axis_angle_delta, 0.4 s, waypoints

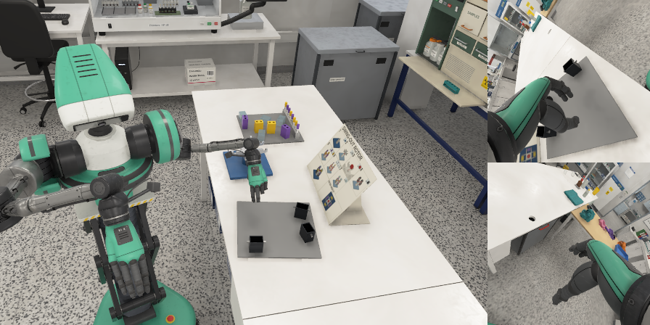R 556 -44 454, 0 0 -100, 100 0 0, 96, tips 15 -12 123, 21 106 124, 4 106 125, -13 107 122, -28 104 102. L 147 544 129, 5 14 -99, -93 37 0, 43, tips 15 -18 124, 24 -76 125, 6 -75 125, -10 -41 66, -22 -39 59. Base. Camera 1168 -127 1245, -68 40 -61, 48 88 5

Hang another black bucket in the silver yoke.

right position: 0.0 0.0 0.0
left position: 14.4 -7.3 -2.6; rotation: -0.83 0.32 -0.45 7.1; gripper: 4.3; thumb: 0.0 0.0 0.0; index: 0.0 0.1 0.0; middle: 0.0 0.0 0.0; ring: 0.0 0.0 -0.1; little: 0.0 0.0 0.0
base: 0.0 0.0 0.0
